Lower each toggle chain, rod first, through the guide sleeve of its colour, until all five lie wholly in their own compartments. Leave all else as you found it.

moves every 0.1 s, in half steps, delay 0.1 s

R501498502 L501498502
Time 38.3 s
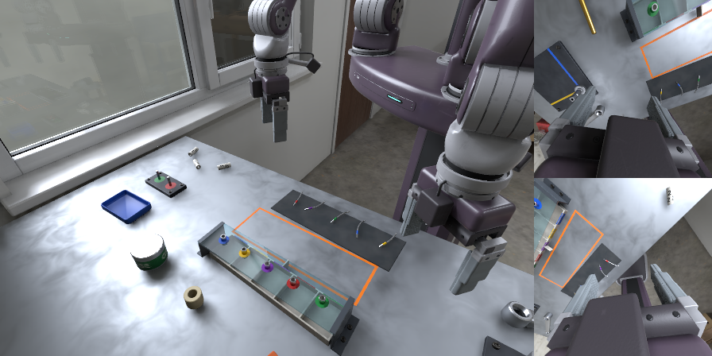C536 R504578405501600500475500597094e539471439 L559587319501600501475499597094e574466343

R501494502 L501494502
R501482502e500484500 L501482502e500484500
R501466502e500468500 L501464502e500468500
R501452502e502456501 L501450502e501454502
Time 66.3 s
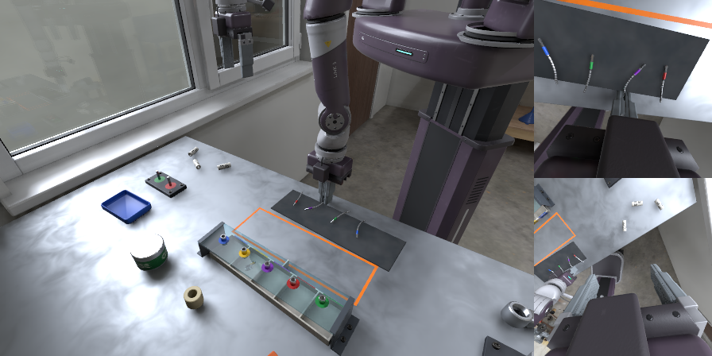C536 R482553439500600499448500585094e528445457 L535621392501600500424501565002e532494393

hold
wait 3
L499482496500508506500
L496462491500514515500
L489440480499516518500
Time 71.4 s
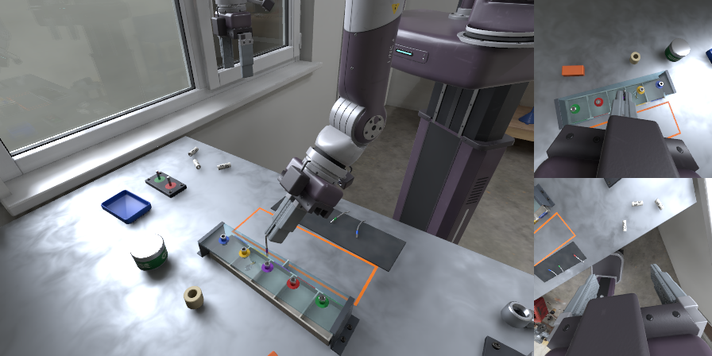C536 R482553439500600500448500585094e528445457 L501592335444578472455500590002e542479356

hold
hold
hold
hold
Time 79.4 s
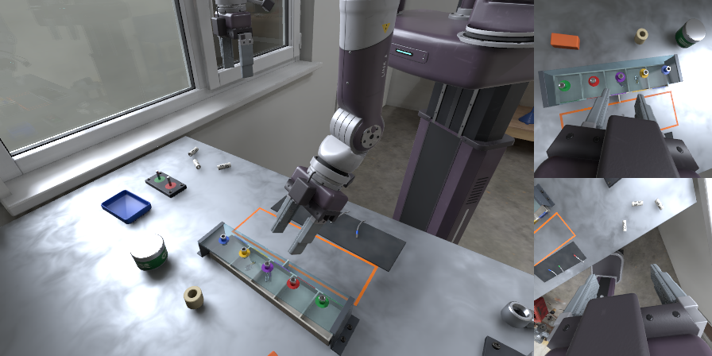C536 R482553439500600500448500585094e528445457 L509601342453585478446492584046e540482358

L575504574522486481500
L573508576520486479500
L573512576520486479500
L573516574518488478500
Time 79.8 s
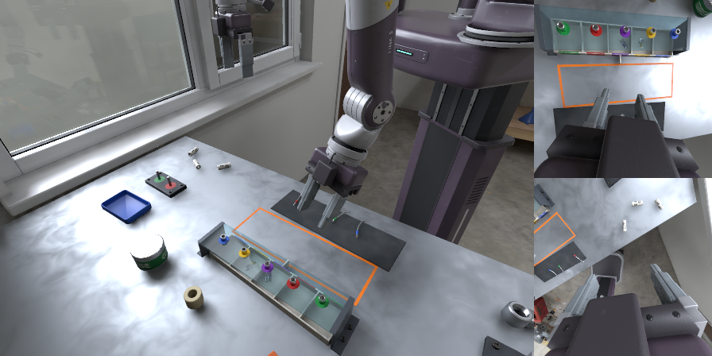C536 R482553439500600500448500585094e528445457 L523601358467593487436488576046e540478365

L574520572515490477500
L574526572513492475500
L570532571511494474500
L565538565509494473500
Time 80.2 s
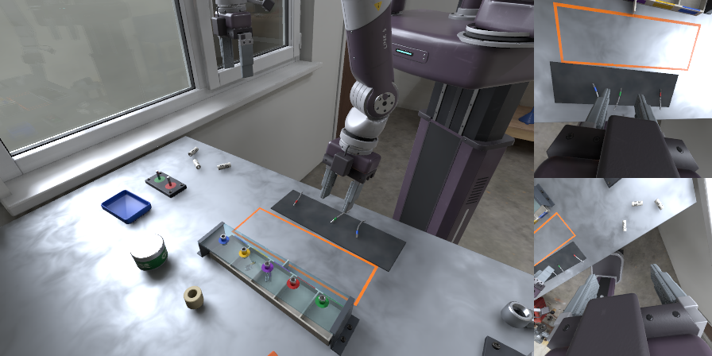C536 R482553439500600500448500585094e528445457 L538605372483598495429491570046e538480374

L549538549506494477500
L533534532505492481500
L517520515
L507508506
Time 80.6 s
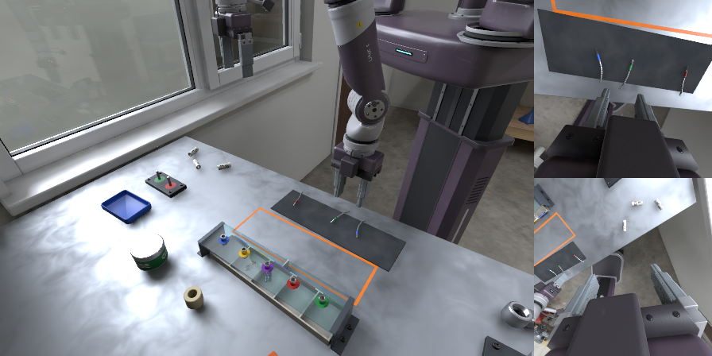C536 R482553439500600499448500585094e528445457 L547613383499600499425500566046e535487384

hold
L504500501
hold
hold
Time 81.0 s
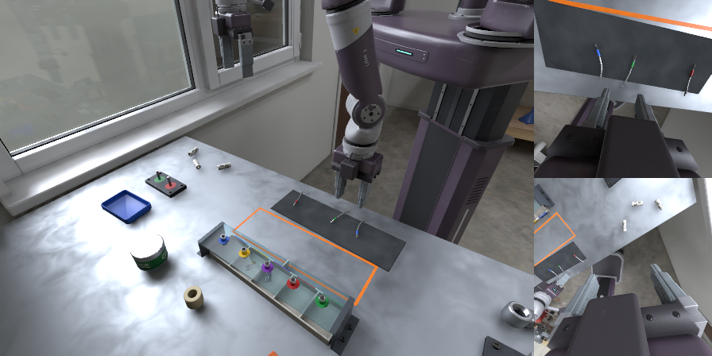C536 R482553439500600499448500585094e528445457 L548614383501600500424501565046e535488384

hold
L502512499500500500472
L502526499
L502530499
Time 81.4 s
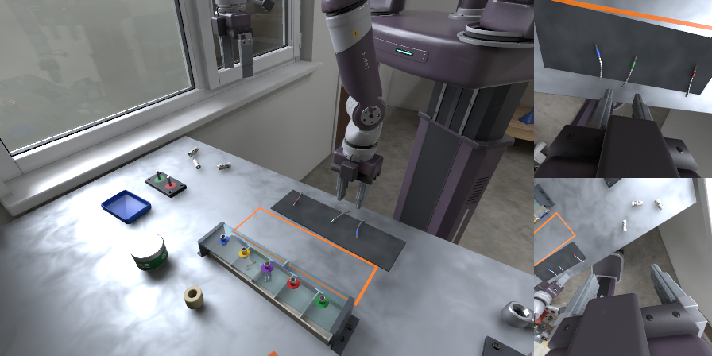C536 R482553439500600499448500585094e528445457 L548616383501600500424501565023e535489384

L502526499
L502520501
L502514501
hold
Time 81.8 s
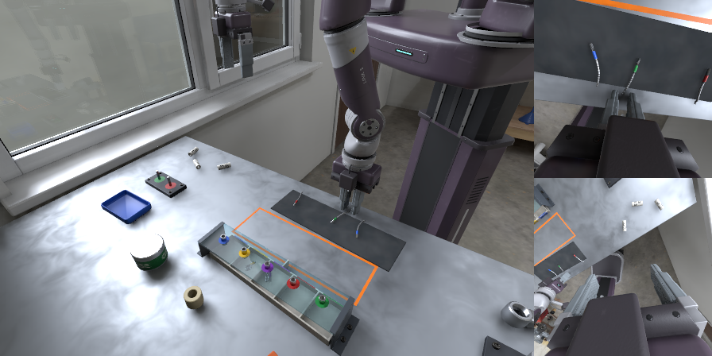C536 R482553439500600499448500585094e528445457 L548621383501600500424501565018e534495384

hold
hold
L499500496
L497498495
L497498495
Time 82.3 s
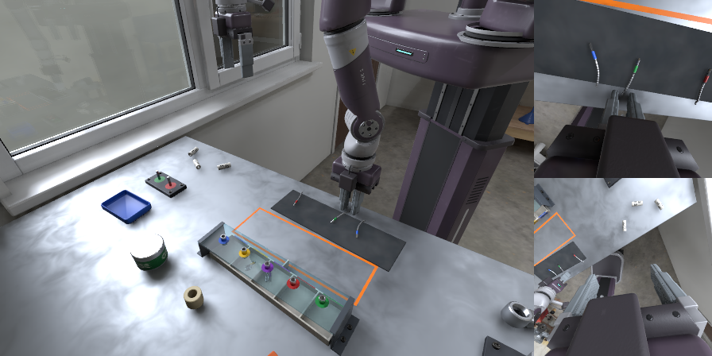C536 R482553439500600499448500585094e528445457 L548621383501600500424501565019e534496383

hold
hold
L502498501500500500497
L502498501500502500496
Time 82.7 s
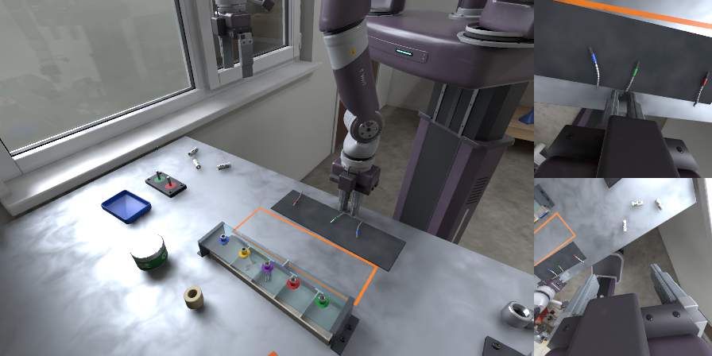C536 R482553439500600499448500585094e528445457 L548621382501600500424501565018e534496382

hold
L502498501500500500497
hold
L502500501500500500497
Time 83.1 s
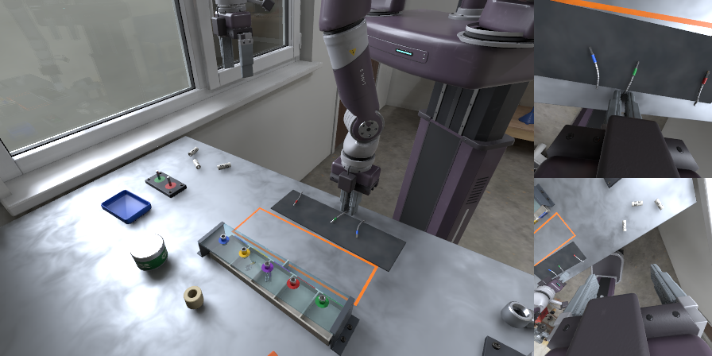C536 R482553439500600499448500585094e528445457 L548621382501600500425501566011e534496382

hold
L502498501500500500497
hold
L500498500500500500504
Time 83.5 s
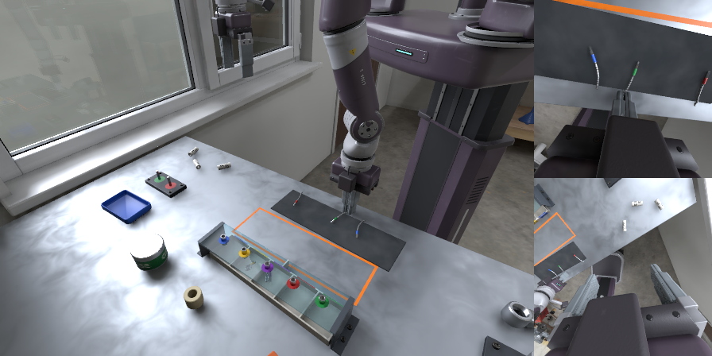C536 R482553439500600499448500585094e528445457 L548621382501600500425501566002e534496382

hold
L502500501
hold
hold
hold
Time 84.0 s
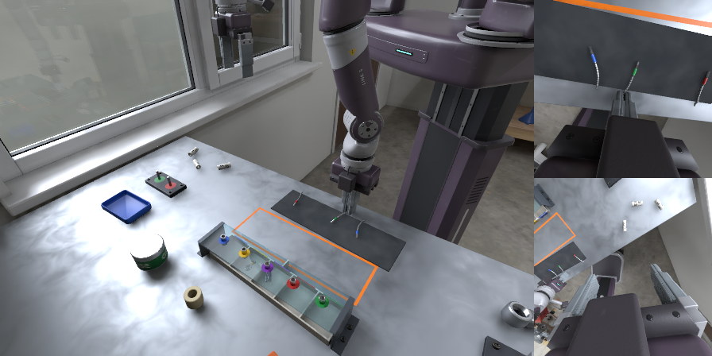C536 R482553439500600499448500585094e528445457 L548621382501600500425501566002e534496383

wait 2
L499482496498504506500
L496464491499510512500
L492448483498510516500
L487436472495508519500
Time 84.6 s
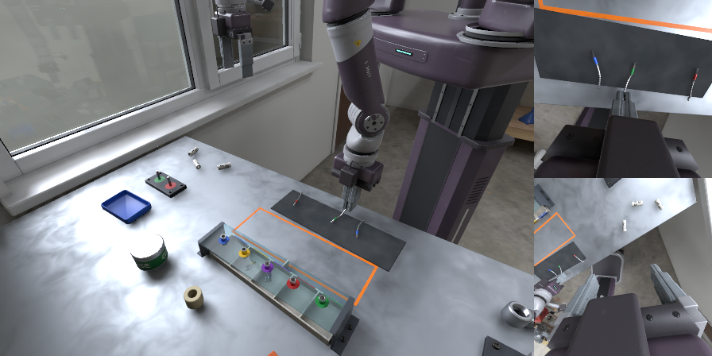C536 R482553439500600499448500585094e528445457 L547617381496600500428497569002e535492382

L479430455494504521500
L474430441492500521500
L472436428490496520500
L470444419487494519500
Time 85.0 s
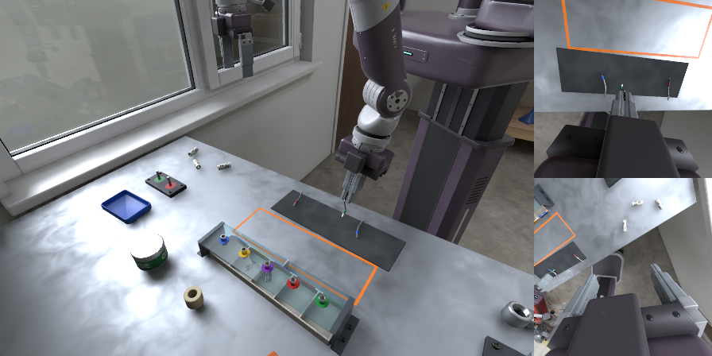C536 R482553439500600499448500585094e528445457 L543603371481598496430490570002e540480373

L467454414485494519500
L466462410483494518500
L467470406481494516500
L465476406479496515500
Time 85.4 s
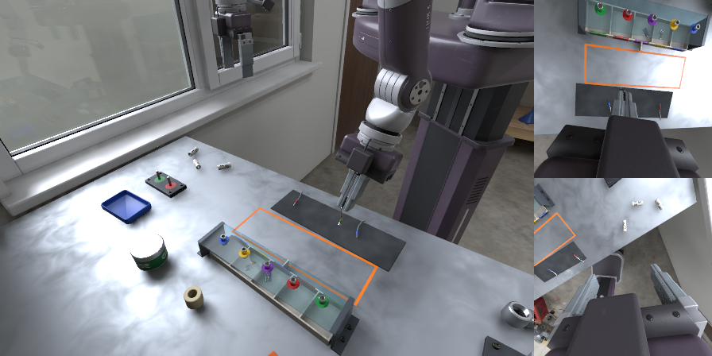C536 R482553439500600499448500585094e528445457 L536594353469594485429487569002e546471361

L466484404477500515500
L468488404478502513500
L470492411478502511500
L474496420477504510500
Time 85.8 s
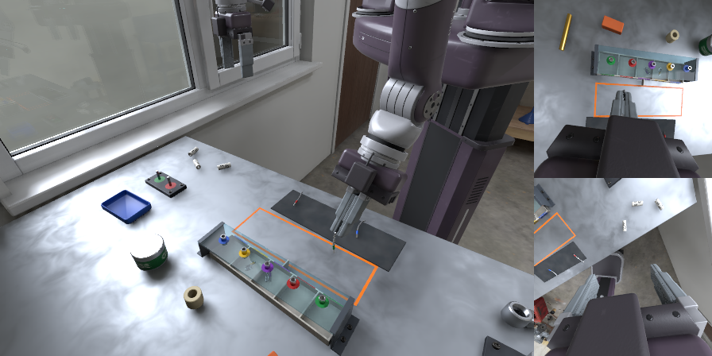C536 R482553439500600499448500585094e528445457 L529591334460588473430490571002e551471351

L478500436477506508500
L483502448479506507500
L488502459482506505500
L491502471484506504500
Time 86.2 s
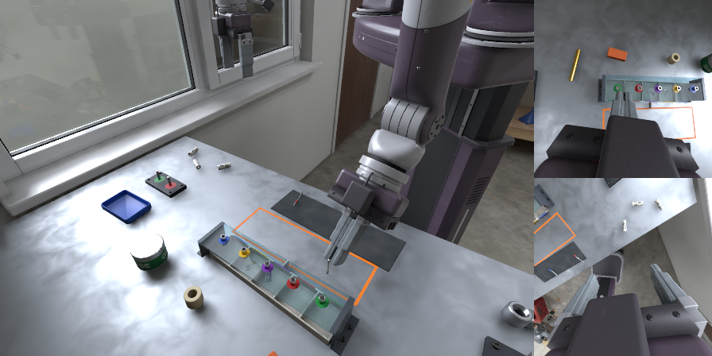C536 R482553439500600499448500585094e528445457 L524592321454581463433497574002e552475345

L496500484489504503500
hold
hold
hold
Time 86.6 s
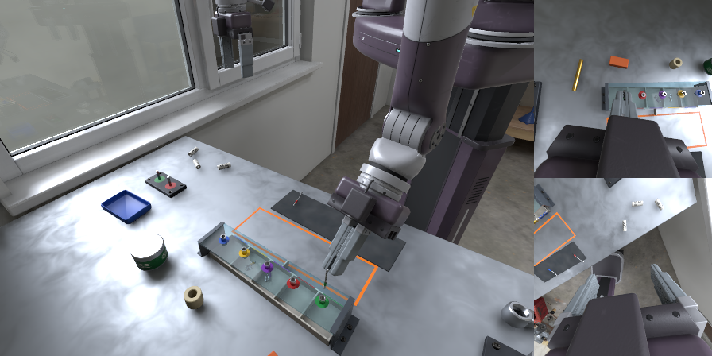C536 R482553439500600500448500585094e528445457 L523592318452578459435500576002e552478344

hold
hold
hold
hold
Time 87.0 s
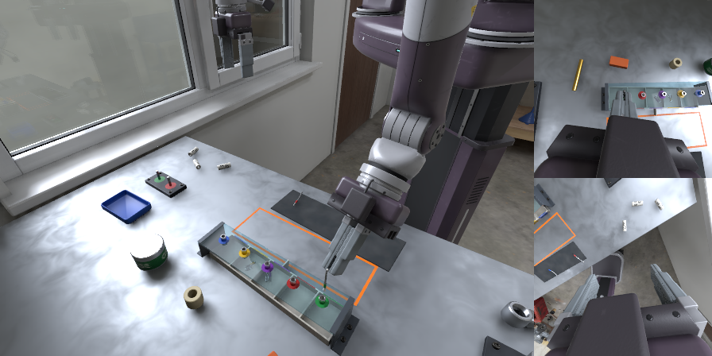C536 R482553439500600500448500585094e528445457 L523592318452578459435500576002e552478344

hold
hold
hold
hold
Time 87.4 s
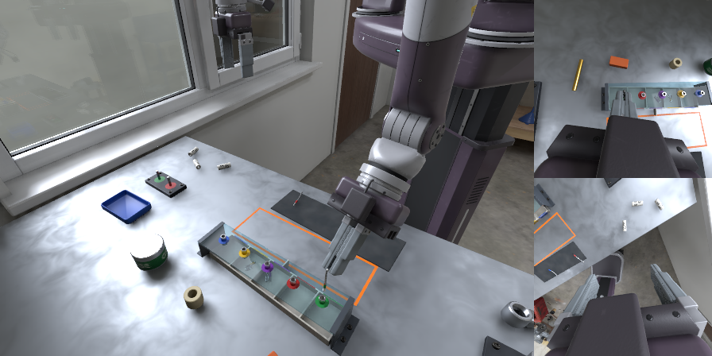C536 R482553439500600500448500585094e528445457 L523592318452578459435500576002e552478344

hold
hold
hold
hold
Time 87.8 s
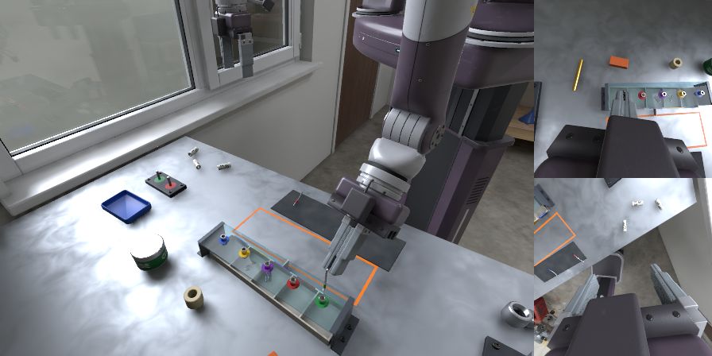C536 R482553439500600500448500585094e528445457 L523592318452578459435500576002e552478344

hold
hold
hold
hold
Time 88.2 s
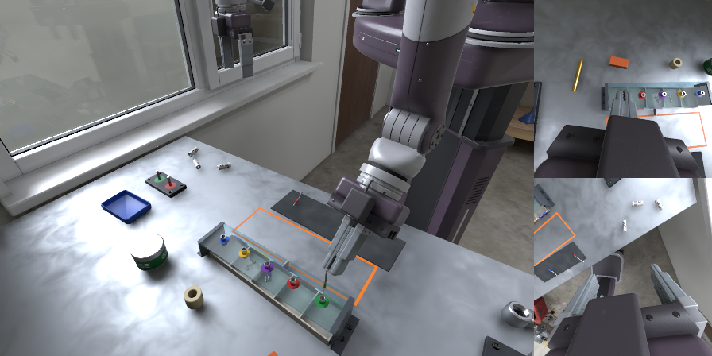C536 R482553439500600500448500585094e528445457 L523592318452578459435500576002e552478344

hold
hold
hold
hold
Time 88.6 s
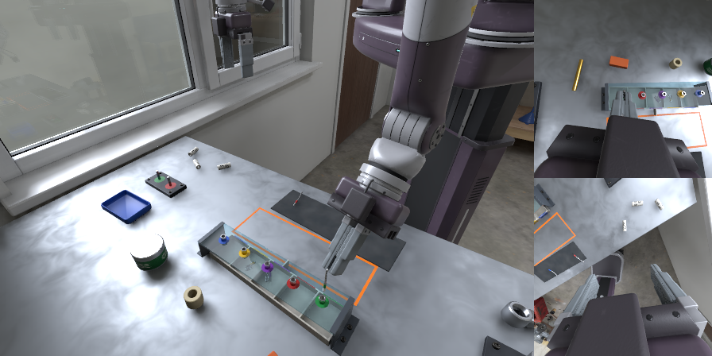C536 R482553439500600500448500585094e528445457 L523592318452578459435500576002e552478344

hold
hold
hold
hold
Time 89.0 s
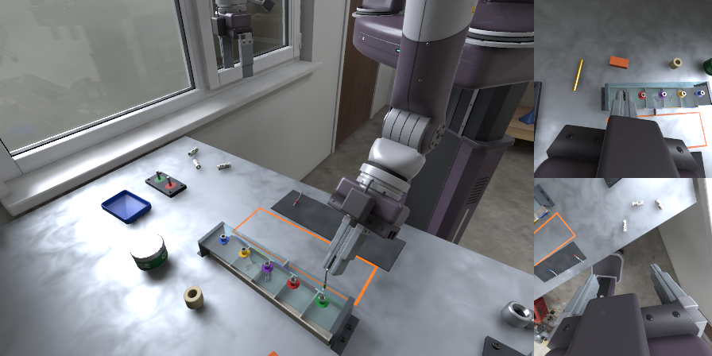C536 R482553439500600500448500585094e528445457 L523592318452578459435500576002e552478344

hold
hold
hold
hold
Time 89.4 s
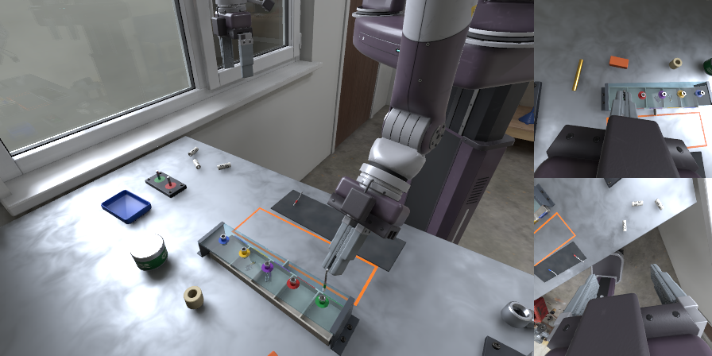C536 R482553439500600500448500585094e528445457 L523592318452578459435500576002e552478344

hold
hold
hold
hold
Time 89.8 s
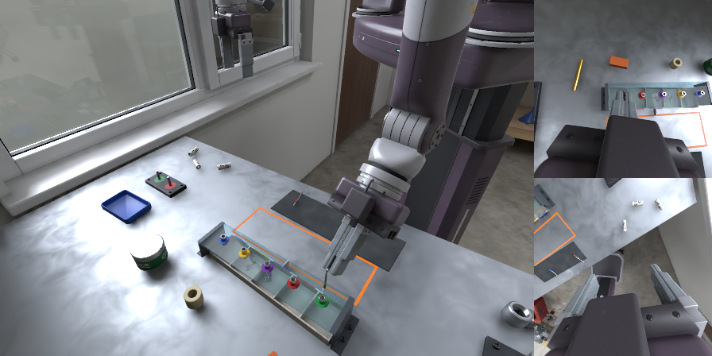C536 R482553439500600500448500585094e528445457 L523592318452578459435500576002e552478344

hold
hold
hold
L499504502
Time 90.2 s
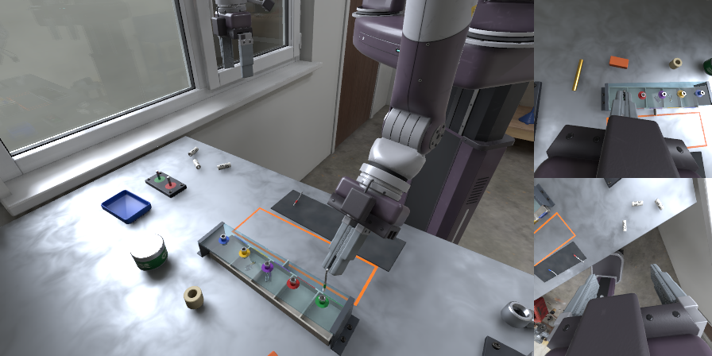C536 R482553439500600500448500585094e528445457 L523592318452578459435500576002e552478344

L499512502
L501516502
L501516502
L501514502
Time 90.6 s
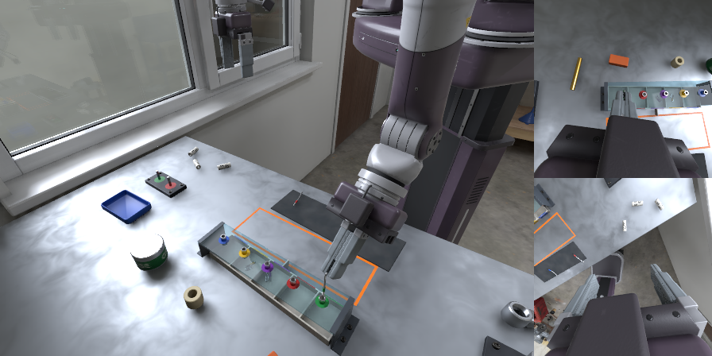C536 R482553439500600500448500585094e528445457 L523595318452578459435500576002e552481343

L501518502
L501528502
L501538502
L502538501
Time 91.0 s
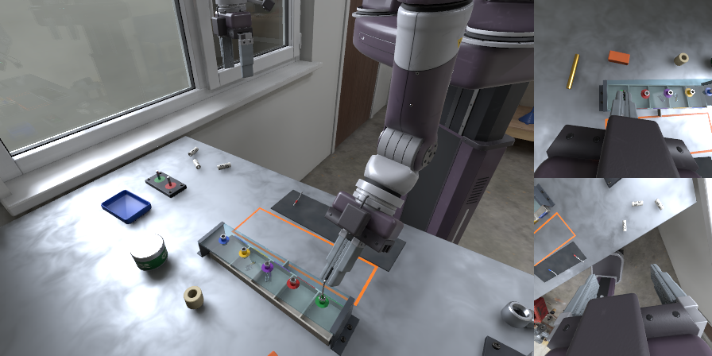C536 R482553439500600499448500585094e528445457 L523601318452578459435500576002e551485343

L502534501
L501520502
hold
hold
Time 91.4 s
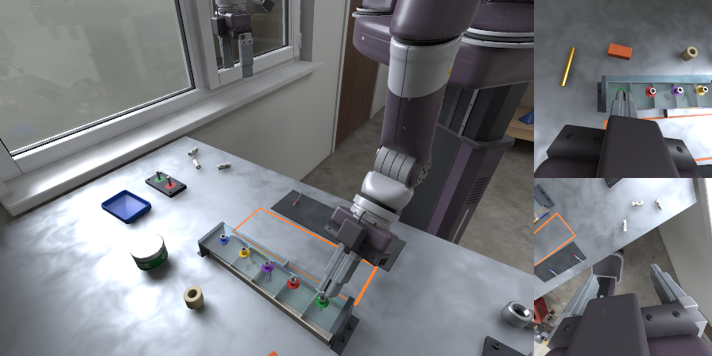C536 R482553439500600500448500585094e528445457 L523607318452578459435500576002e550493342

hold
L502498501
hold
hold
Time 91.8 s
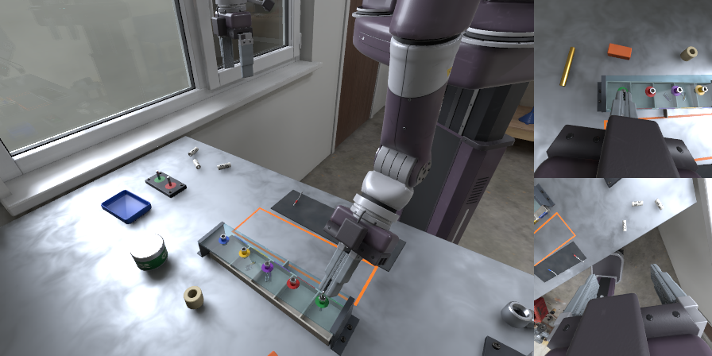C536 R482553439500600500448500585094e528445457 L523607318452578459435500576002e550493342

hold
hold
hold
hold
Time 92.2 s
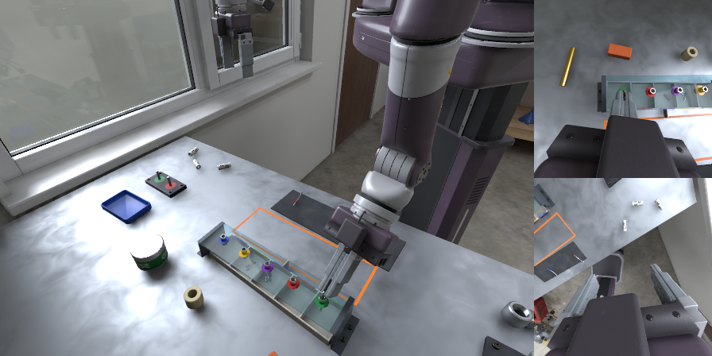C536 R482553439500600500448500585094e528445457 L523607318452578459435500576002e550493342

hold
hold
L501498502500500500517
hold
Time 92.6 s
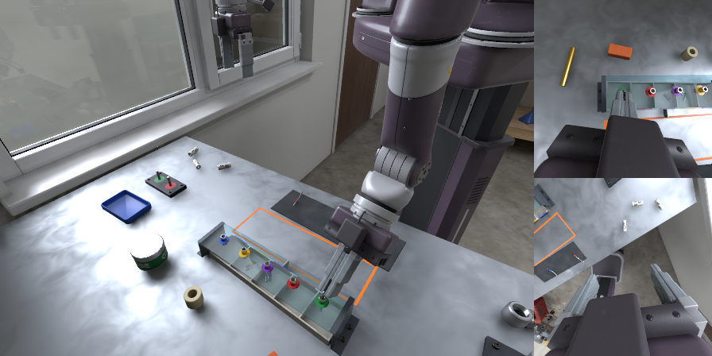C536 R482553439500600500448500585094e528445457 L523607318452578459435500576005e550493342

hold
hold
L503492503502500501528
L508478515511496497500
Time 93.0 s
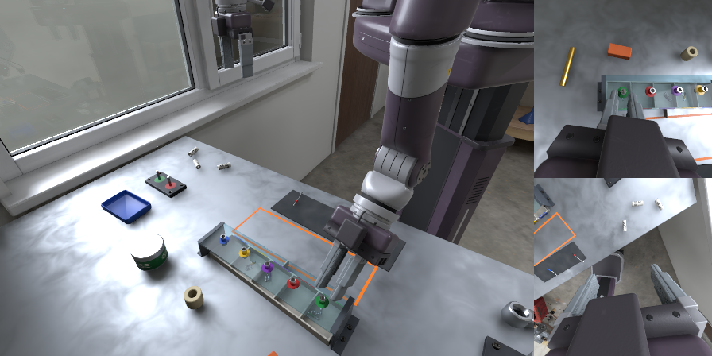C536 R482553439500600500448500585094e528445457 L523607318452578459435500576034e550493342

L518468532519490493500
L534468559524488488500
L548476583527490485500
L556488598529492483500
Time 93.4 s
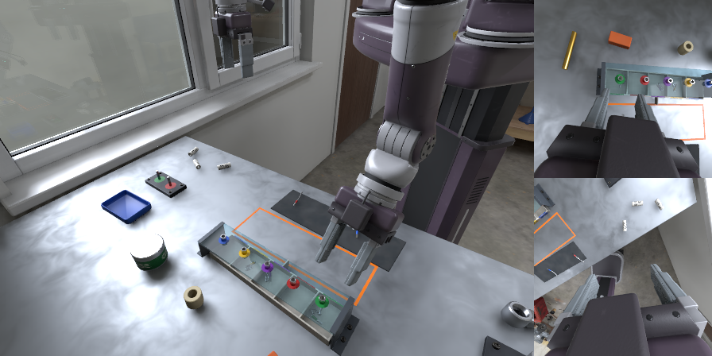C536 R482553439500600500448500585094e528445457 L528601327459585467430494571047e550484344

L560500601528492483500
L560508601526494480500
L560514601525496478500
L560518601523498477500
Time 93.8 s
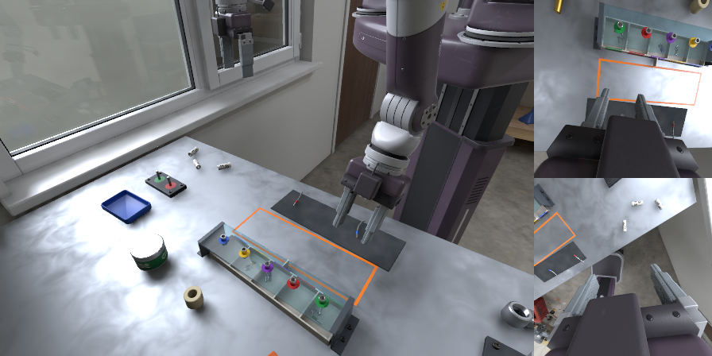C536 R482553439500600500448500585094e528445457 L539601347473595482426491566047e548478352

L560526599521500477500
L559534595519504474500
L556540586516506473500
L542540565513502476500
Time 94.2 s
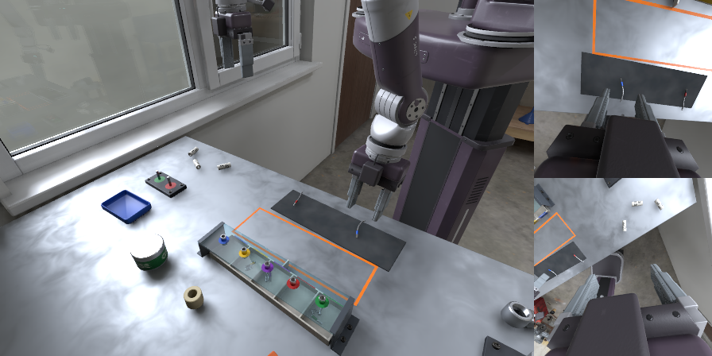C536 R482553439500600500448500585094e528445457 L551607367490599495425495566047e542481363

L528534541510498480500
L514520518
L506508508
L503502503
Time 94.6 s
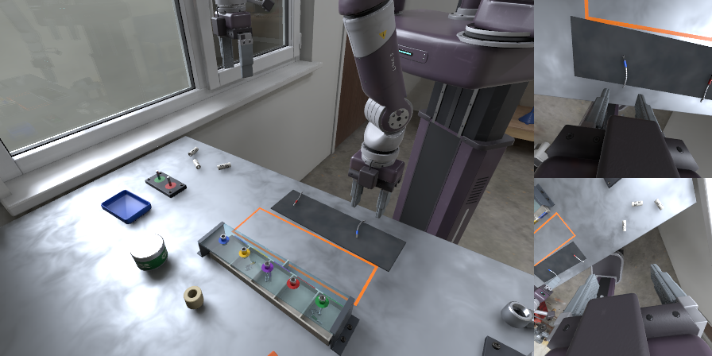C536 R482553439500600499448500585094e528445457 L555613374501600500424501565047e538488371

hold
hold
hold
hold
L503514503500500500472
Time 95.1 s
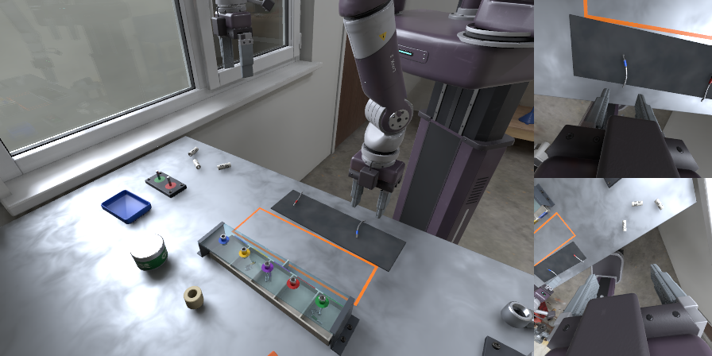C536 R482553439500600499448500585094e528445457 L556613374501600500424501565047e538489371

L505528505
L507534506
L505530505
L503522503
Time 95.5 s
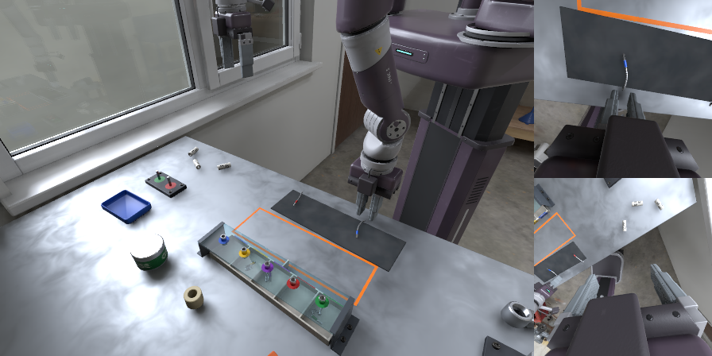C536 R482553439500600499448500585094e528445457 L556619375501600500424501565019e537494372

L502514501
L502508501
hold
hold
L501502498
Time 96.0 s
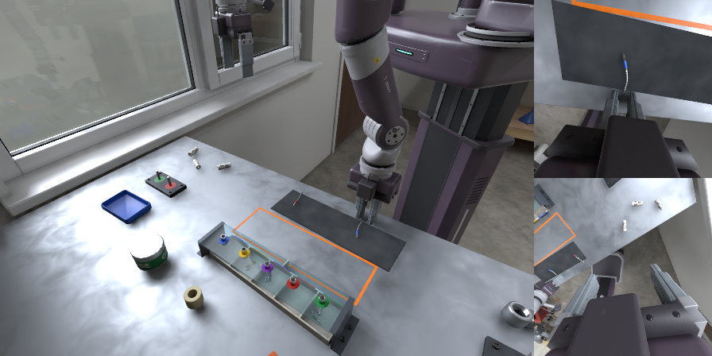C536 R482553439500600499448500585094e528445457 L556621375501600500424501565019e537497372

L499500496500500500497
L497498495
L501498498500500500497
hold
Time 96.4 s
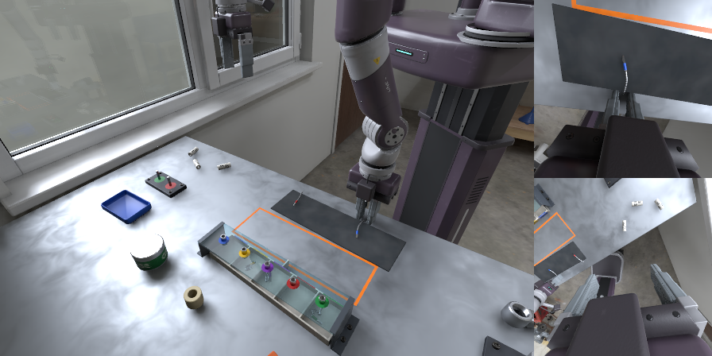C536 R482553439500600499448500585094e528445457 L556621375501600500424501565013e537497371

L502500501500500500497
hold
L502498501500500500497
hold
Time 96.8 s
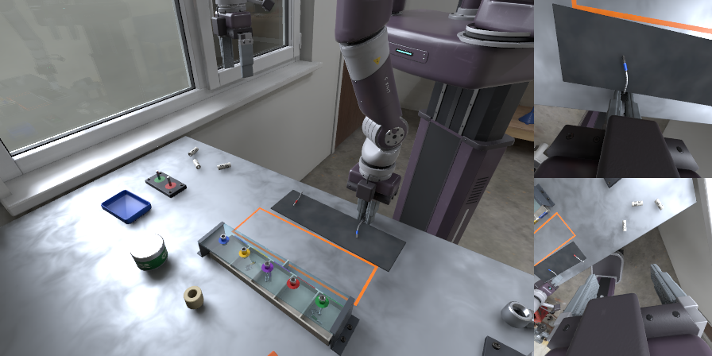C536 R482553439500600499448500585094e528445457 L556621374501600500424501565005e537497371

L502498501500500500497
hold
L502500501500500500506
hold
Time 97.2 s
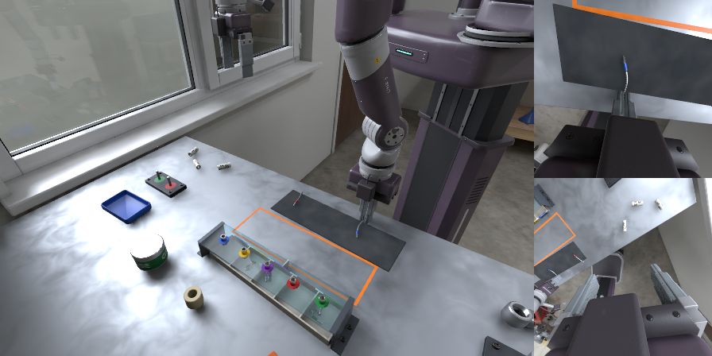C536 R482553439500600499448500585094e528445457 L556621374501600500424501565001e537497371

L502498501500500500497
hold
L500500500500500500506
hold
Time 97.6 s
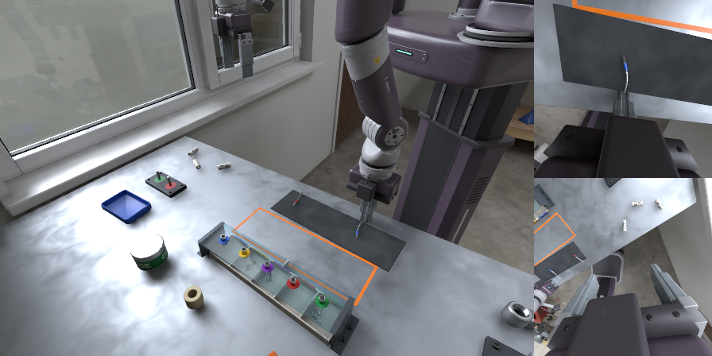C536 R482553439500600499448500585094e528445457 L556621374501600500424501565001e537497371

L502498501500500500497
hold
L502500501500500500506
hold
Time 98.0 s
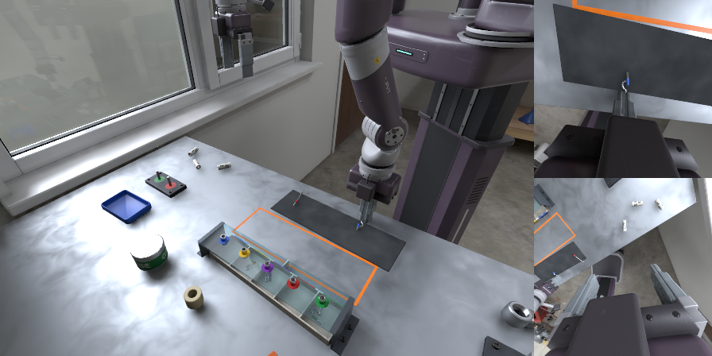C536 R482553439500600499448500585094e528445457 L556621374501600500424501565000e537497371

L500494500499500502500
L499480498498504506500
L493464494495508511500
L480446488494510515500
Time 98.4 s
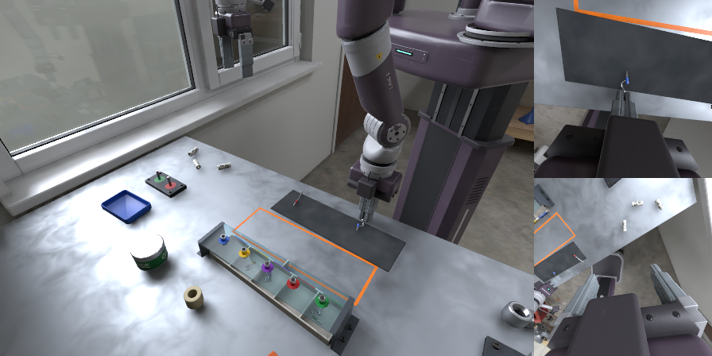C536 R482553439500600499448500585094e528445457 L555619374499600500426499567002e537495371

L465436484493512517500
L448432480493514517500
L434436476493516519500
L424444475493516519500
